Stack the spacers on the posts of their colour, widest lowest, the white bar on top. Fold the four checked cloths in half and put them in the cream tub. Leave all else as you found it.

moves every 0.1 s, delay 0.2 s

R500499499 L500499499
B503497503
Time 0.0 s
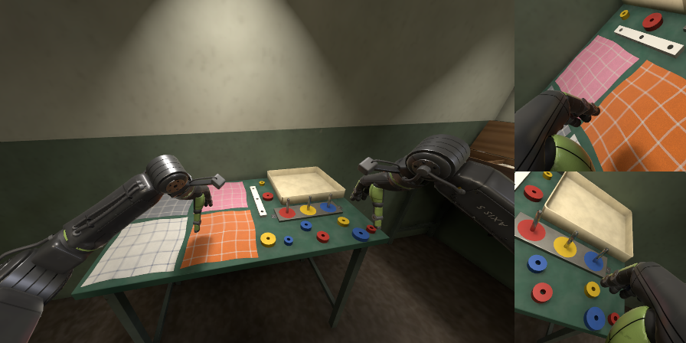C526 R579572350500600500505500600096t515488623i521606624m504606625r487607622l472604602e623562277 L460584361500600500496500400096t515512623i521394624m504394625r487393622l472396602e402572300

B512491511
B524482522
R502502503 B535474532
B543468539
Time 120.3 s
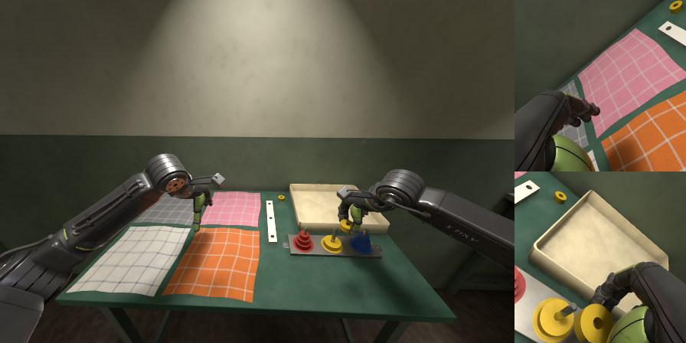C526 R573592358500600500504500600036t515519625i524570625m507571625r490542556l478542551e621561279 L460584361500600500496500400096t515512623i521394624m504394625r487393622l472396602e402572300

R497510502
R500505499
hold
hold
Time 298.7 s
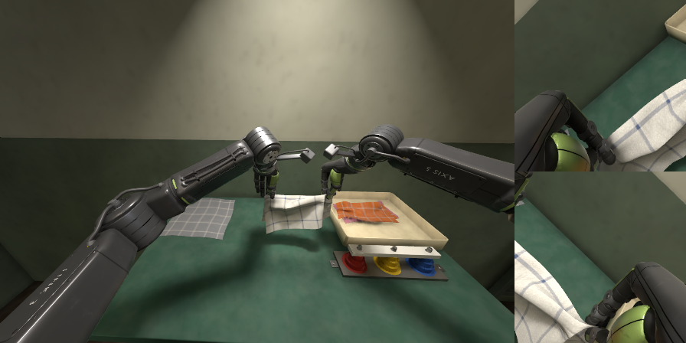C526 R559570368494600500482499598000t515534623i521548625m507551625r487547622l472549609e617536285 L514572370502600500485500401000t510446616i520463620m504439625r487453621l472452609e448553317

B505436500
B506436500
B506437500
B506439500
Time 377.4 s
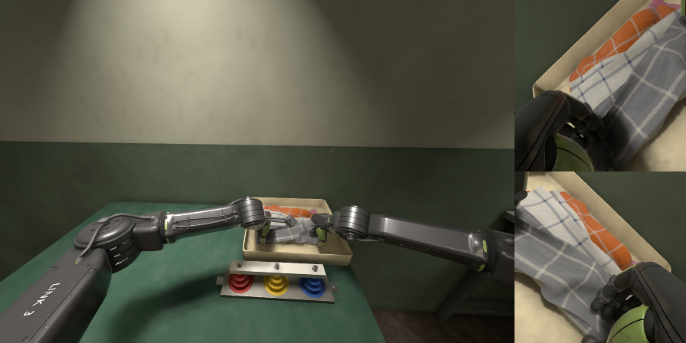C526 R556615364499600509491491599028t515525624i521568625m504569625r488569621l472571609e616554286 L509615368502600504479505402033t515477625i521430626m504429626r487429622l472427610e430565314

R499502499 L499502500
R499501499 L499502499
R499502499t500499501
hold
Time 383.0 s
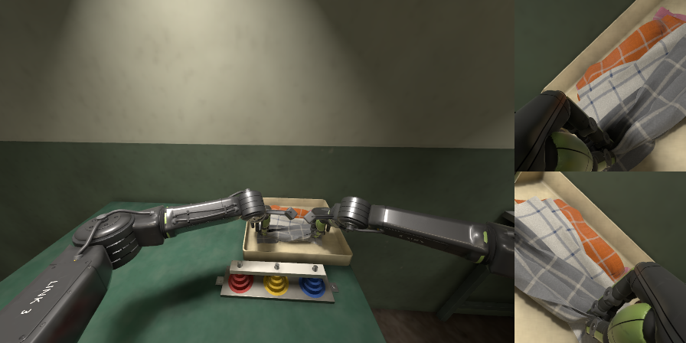C526 R556609366498600508491492599000t517542625i522554627m507553626r488547622l472549610e615552286 L509609370502600504479505402000t516461625i522450626m506451625r487453622l472451609e431562315

hold
hold
R499497500 L500496501
R499495501 L500493503
R499494502 L500491504
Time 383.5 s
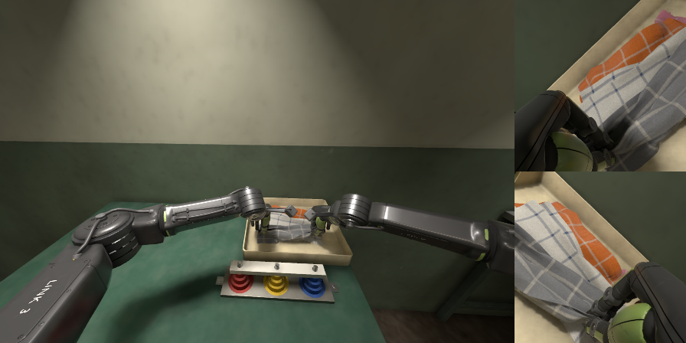C526 R556608366498600508491492599000t517542625i522554627m507553626r488547622l472549610e615551287 L509608370502600504479504402000t516461625i522449626m506451625r487453622l472451609e431561315

R499493503 L500489505
R499491503 L500487506
R499491503 L499486506
R499491503 L500486507
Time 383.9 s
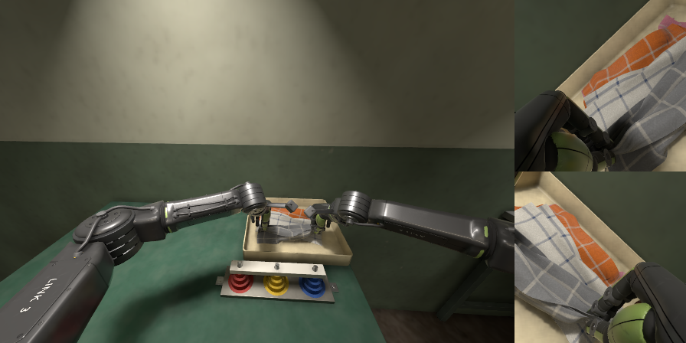C526 R556606368498600508491492599000t517542625i522554627m507553626r488547622l472549610e614550287 L510604372502600504479505402000t516461625i522449626m506451625r487453622l472451609e433559315

R499491504 L500485507
R499491504 L500485507
R499491503 L500486507
R499491503 L500487506e506491501
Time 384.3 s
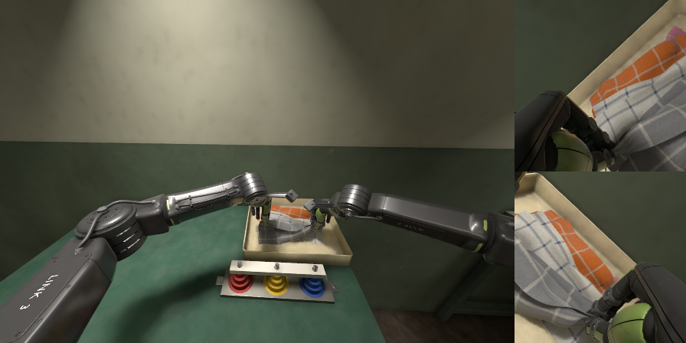C526 R556603369498600508491492599000t517542625i522554627m507553626r488547622l472549610e613549288 L510598376502600504479504402000t516461625i522449626m506451625r487453622l472451609e434557316

R499492503 L500488505
R499493502 L500490504
R499495501 L500493502
L499494501
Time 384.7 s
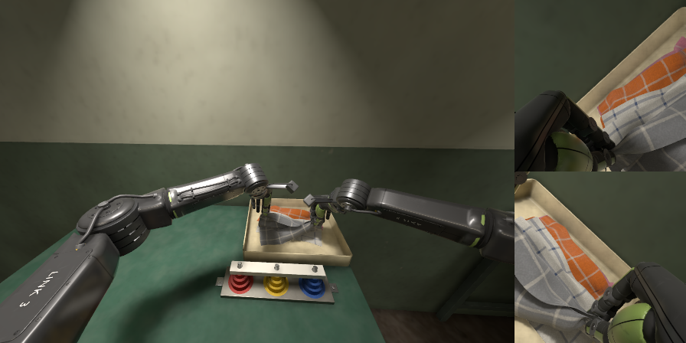C526 R556600371498600508491492599000t517542625i522554627m507553626r488547622l472549610e613548288 L510594379502600504479504402000t516461625i522449626m506451625r487453622l472451609e436554316

hold
hold
hold
hold
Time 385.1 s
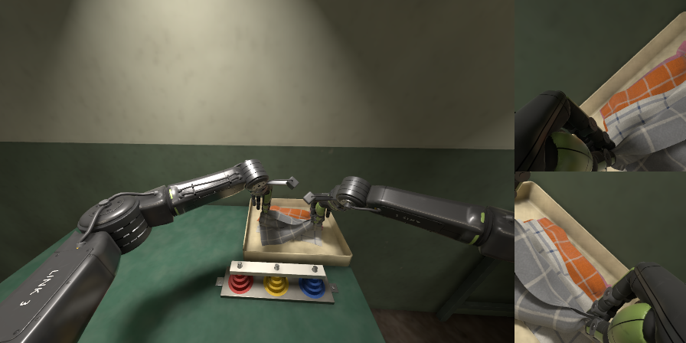C526 R556600371498600508491492599000t517542625i522554627m507553626r488547622l472549610e612548289 L510592379502600504479504402000t516461625i522449626m506451624r487453622l472451609e437554316

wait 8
R499499501498500500500 L499500500499500500500
R499499502496500500500 L499500501497500500500
R499499502495500500500 L499501503496499500500
R499499503494500500500 L499501503495499500500
R499499503492500500500 L499501504495500500500
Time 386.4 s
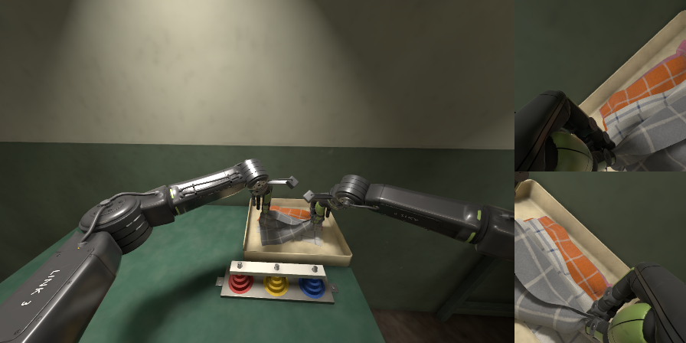C526 R556600372498600504491496600000t517542625i522554627m507553626r488547622l472549610e611547290 L510593380502600501479501402000t516461625i522449626m506451624r487453622l472451609e438554316

R499499504491500501500 L499502504495500500500
R500500504491501501500 L499502505494500500500
R499501504490500501500 L500502505493500499500
R499501504489500501500 L499502506493499499500
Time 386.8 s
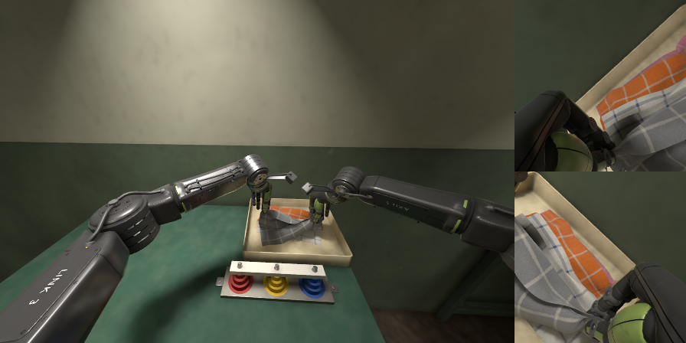C526 R556600374497600492491508599000t517542625i522554627m507553626r488547622l472549610e607547294 L510594382502600493480494402000t517460625i522449626m506452624r487453622l472451609e443554316

R499502503489500501500 L499503506493499500500
R499503500488500501500 L499503506492500500500
R500503498488500501500 L499503506492500500500
R500503497487501501500 L499504504492500500500
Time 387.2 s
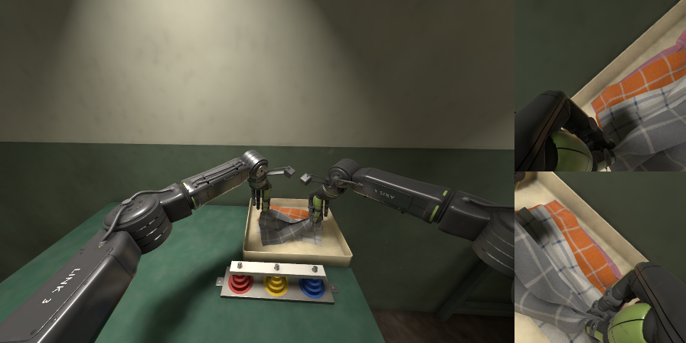C526 R556601375495597475491524597000t517542624i522554627m507553627r488547622l472549610e600548298 L511596384503598482480482404000t517460625i522449626m506452624r487453622l472451609e450554316

R499502496487501501500 L499506501492500500500
R499502496487500501500 L499506497491499499500
R499502496487500501500 L498505495491499499500
R499503495490500500500m498485492 L498504493494500500500
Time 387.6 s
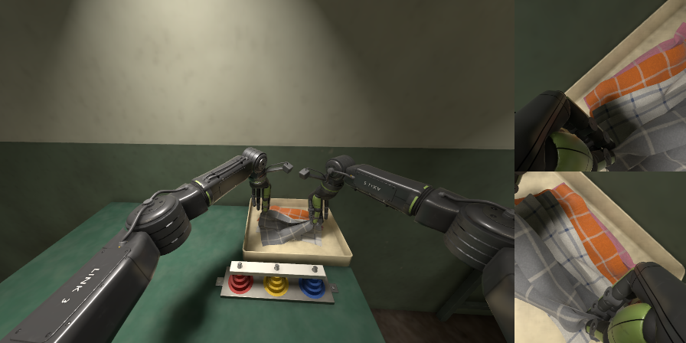C526 R556603373492590457491542590000t517542624i522555627m507554627r488547622l472549610e592549303 L511598385503595469480470407000t517460625i522449626m506451624r487453622l472451609e460554315

R499503494494500500500 L498503492496500500500
R499502494497500500500 L498504491
R499502494 L498504491
R500502496 L498505491
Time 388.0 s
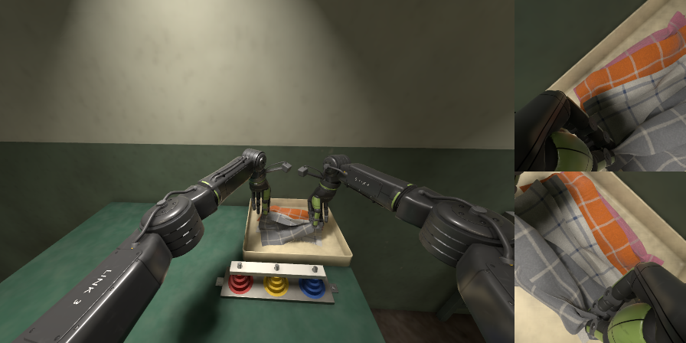C526 R556604371491583445490554584000t517542624i522555627m507554627r488547622l472549610e588550305 L510601382504592460480462410000t517460625i522449626m506451624r487453622l472451609e462554315

R500503495 L499505492
R499502495 L499505493
R499502496 L499505493
R499502497 L498505493
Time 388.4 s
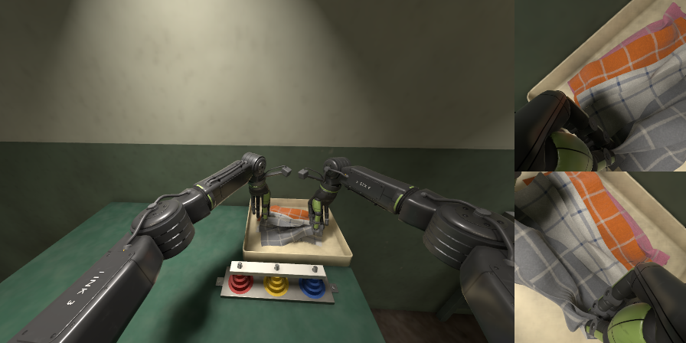C526 R556606368491583445490554583000t517542625i522555627m508554627r488547622l472549610e591551304 L511603380504592460480462410000t517460625i522449626m506451624r487453622l472451609e457557316

R499499499 L499499499
hold
hold
R499499499
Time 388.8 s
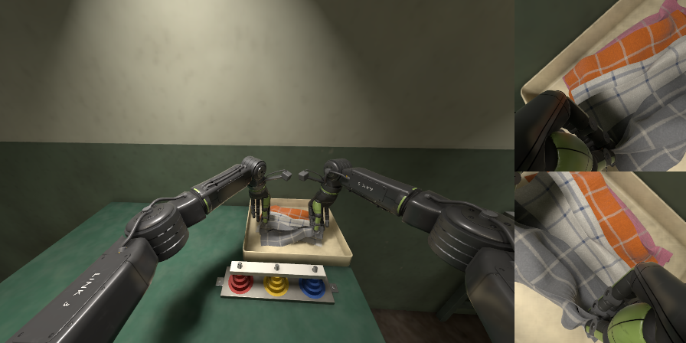C526 R556606368491583445490554583000t517542625i522555627m508554627r488547622l472549610e591551304 L510604379504592460480462410000t517460625i522449626m506451624r487453622l472451609e456558316

hold
R498498501
hold
hold
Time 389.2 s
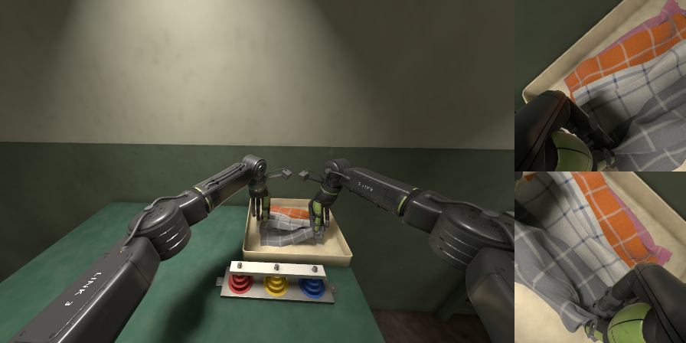C526 R556606368491583445490554583000t518542625i522555627m508554627r488547622l472549610e591551304 L510604379504592460480462410000t517460625i522449626m506451624r487453622l472451609e456558316

hold
hold
hold
hold
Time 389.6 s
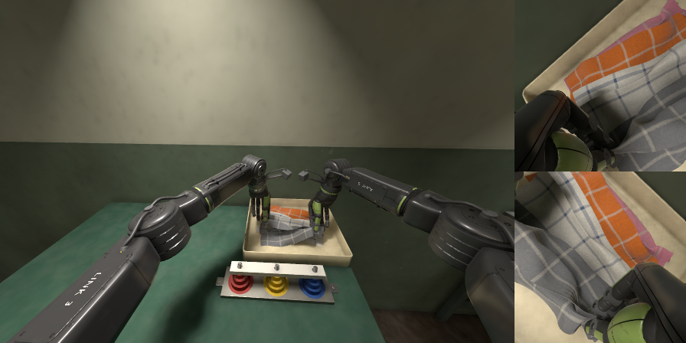C526 R556606368491583445490554583000t518542625i522554627m507553627r488547622l472549610e591551304 L510604379504592460480462410000t517460625i522449626m506451624r487453622l472451609e456558316

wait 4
R498497500501500500500 L498497499501500500500
R498495501503500500500 L498495500502500500500
R497494502504500500500 L497494501503500500500
R498494502504500500500 L497494501
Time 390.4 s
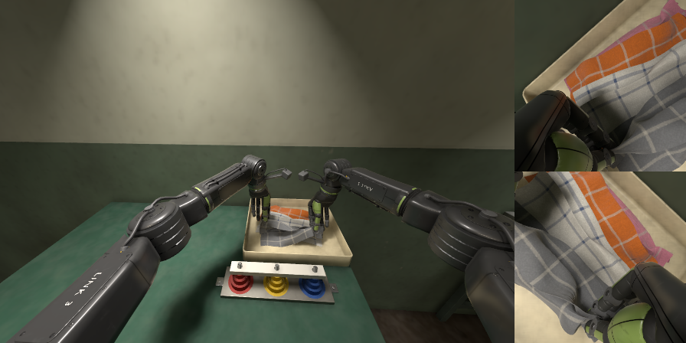C526 R555606368491584446490553584000t518542625i522554627m507553627r488547622l472549610e592551303 L510604379504592461480462409000t517460625i522449626m506451624r487453622l472451609e455558316

R497494502504500500500 L497494501502500499500
R497495502504500499500 L498494500503500499500
R498495502504500499500 L498494501503500500500
R498494502503500500500 L498494501502500500500
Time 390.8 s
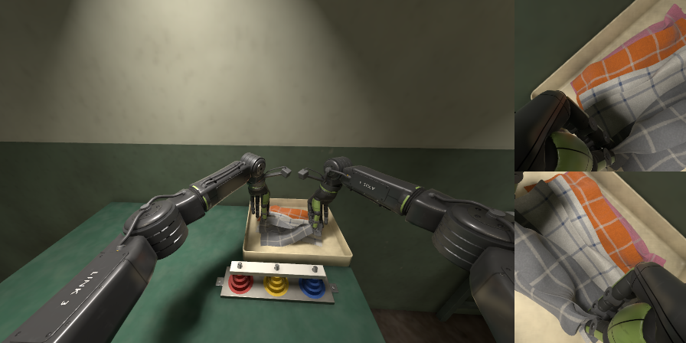C526 R555604370491587451490548587000t518542625i522554627m507553627r488547622l472549610e593550303 L510602380504593465480466408000t517460625i522449626m506451624r487453622l472451609e453557316

R498494502503500500500 L498494501502500500500
R497495502504500500500 L498494501503500500500
R497495502504500500500 L497494501503500500500
R498495503504500500500 L497494502503500499500
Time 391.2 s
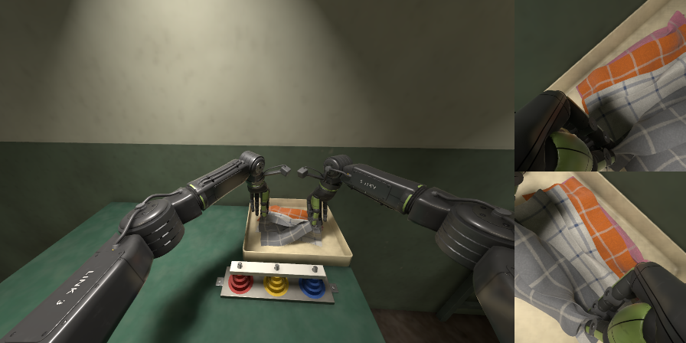C526 R554602371492589455490544589000t518542625i522554627m507553627r488547622l472549610e593549302 L509600381504595468480469407000t517460625i522449626m506451624r487453622l472451609e452556316

R498495503504500500500 L498494502503500499500
R497495503504500500500 L498494502503500500500
R497495502504500500500 L498494502
R498495502504500500500 L498495502502500500500
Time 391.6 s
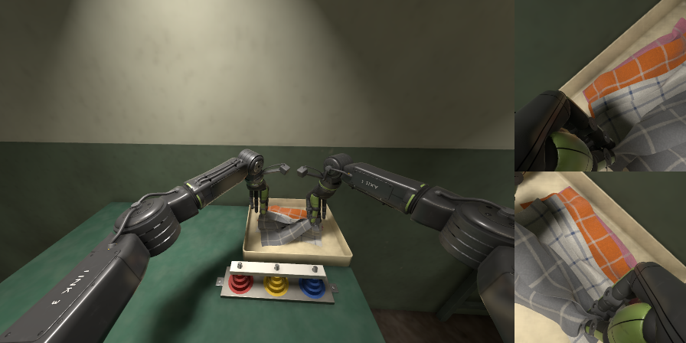C526 R554601373492592460490539592000t518542625i522554627m507553627r488547622l472549610e594548302 L509598383505596472480474406000t517460625i522449626m506451624r487453622l472451609e450555316

R498496503504500500500 L498495502503500500500
R498496503504500499500 L497495503503500500500
R498496503504500499500 L497496503503500499500
R498496503503500500500 L498496503503500499500
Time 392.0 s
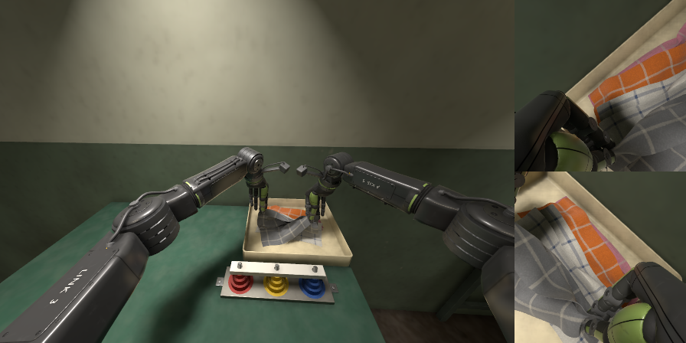C526 R553600375492594466490533594000t518542625i522554627m507553627r488547622l472549610e595547301 L508596385504597476480477405000t517460625i522449626m506452624r487453622l472451609e450555316

R498496503503500500500 L498496503502500500500
R497496504504500500500 L498496503502500500500
R498496503504500500500 L498496503503500500500
R498496503504500500500 L497496503503500500500
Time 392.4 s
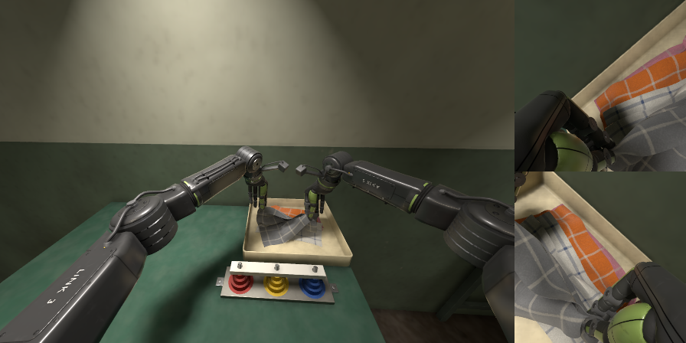C526 R552598378493596471490528596000t518542625i522554627m507553627r488547622l472549610e595547301 L507594387505598479480481404000t517460625i522449626m506452624r487453622l472451609e449554316

R498497503504501500500 L498496503503500499500
R498497503504501500500 L498497504503500499500
R498497504504500500500 L498497504503500500500
R498496504504500499500 L498497503
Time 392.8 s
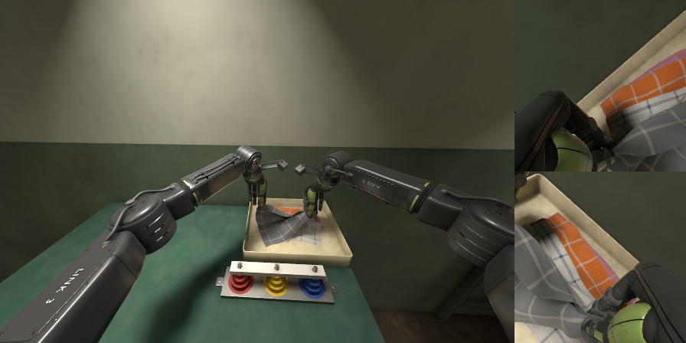C526 R552597380492597477491522597000t518542625i522554627m507553627r488547622l472549610e596547301 L507593389505599484480485403000t517460625i522449626m506452624r487453622l472451609e449554316

R498496504504500499500 L498497503502500500500
R497497503504500500500 L498497503503500499500
R498497502503500500500 L498496503503500500500
R498497502503500500500 L498497502502500500500
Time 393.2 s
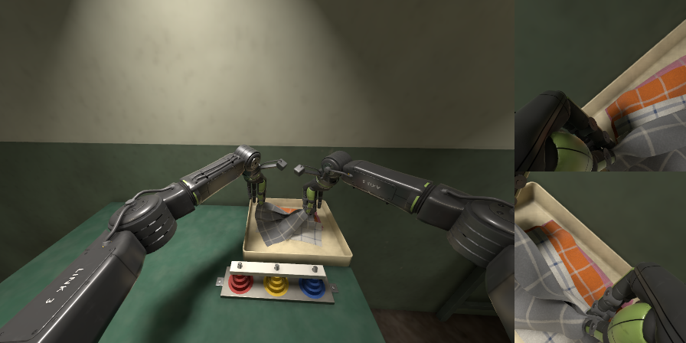C526 R551596382493598482491518598000t518542625i522554627m507553627r488547622l472549610e596547301 L506593391505599487480488403000t517460625i522449626m506452624r487453622l472451609e448554316

hold
hold
hold
L499499499
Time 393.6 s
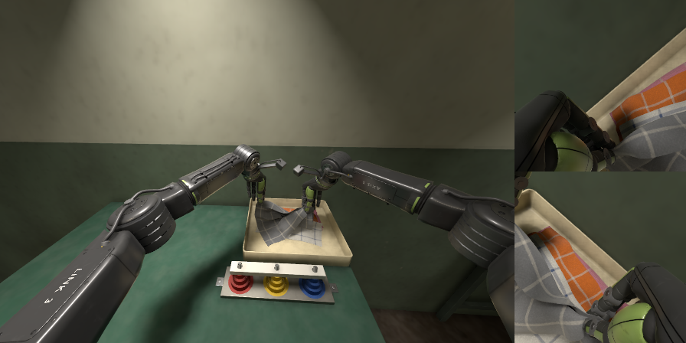C526 R551596383493599485491514599000t518542625i522554627m507553627r488547622l472549610e596546301 L506592392505599489480490403000t517460625i522449626m506452624r487453622l472451609e448554316

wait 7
R500499498 L500499499
R501499497499500500500 L501500499
R502500496 L503500499
R502500495499500500500 L503501499
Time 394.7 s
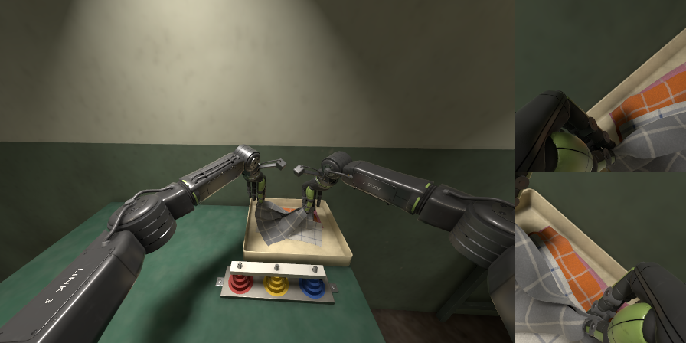C526 R551596382493598484491515598000t518542625i522554627m507553627r488547622l472549610e596547300 L507592392505599489480490403000t517460625i522449626m506452624r487453622l472451609e449554316

R503500495499500500500 L503501499
R503500495499500500500 L503501500
R502501494499500500500 L503501499
R502501494498500500500 L504501499
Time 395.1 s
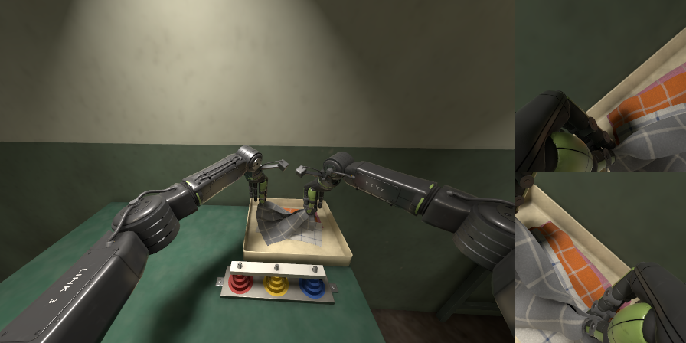C526 R553597381493598483491517598000t518542625i522554627m507553627r488547622l472549610e598547300 L508593393505599489480490403000t517460625i522449626m506452624r487453622l472451609e451554316

R503500495 L503502499
R503500495499500500500 L503502499
R502501495 L503502499
R502501495499500499500 L503502499
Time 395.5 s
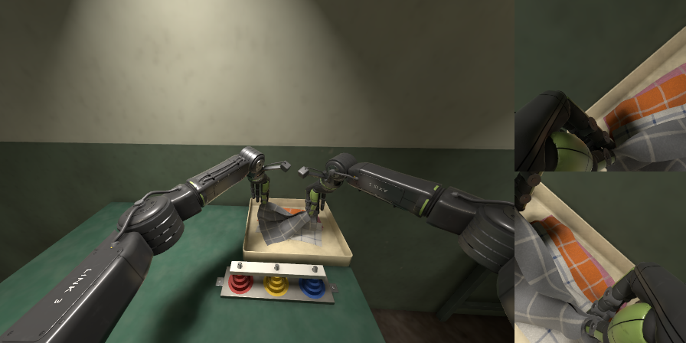C526 R554598379493598481491519598000t518542625i522554627m507553627r488547622l472549610e599547299 L510594393505599489480490403000t517460625i522449626m506452624r487453622l472451609e453555316

R502501494498500499500 L503502499
R502501494 L502502499
R502501495499500500500 L502502499
R501501495499500500500 L503502498
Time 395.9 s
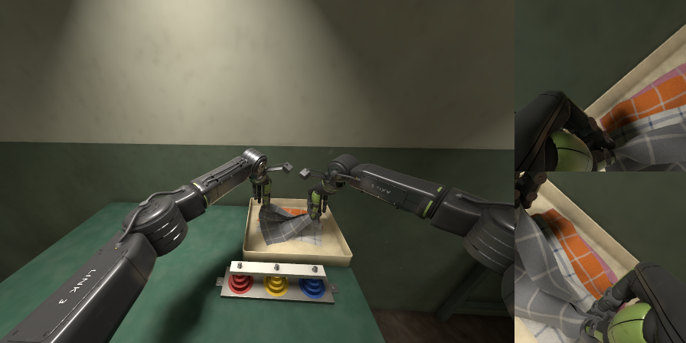C526 R555599377493597478491521597000t518542625i522554627m507553627r488547622l472549610e601547298 L512596393505599489480490403000t517460625i522449626m506452624r487453622l472451609e455555316

R501501495498500500500 L503502498
R502501495 L502502498
R502501495499500500500 L502503499
R501502494499500500500 L502503499
